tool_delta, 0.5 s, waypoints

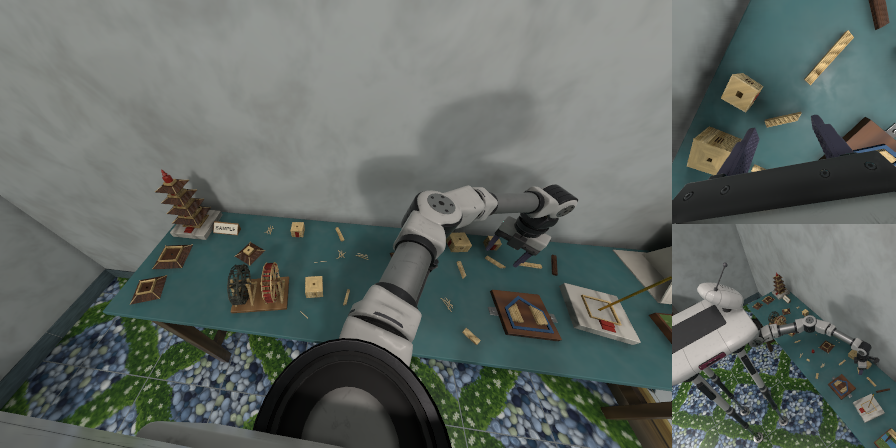R 529 590 407, 0 100 -1, 67 0 -74, 73. Base. Camera 638, 0 74 67, 100 0 0

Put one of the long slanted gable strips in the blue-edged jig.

R502500532
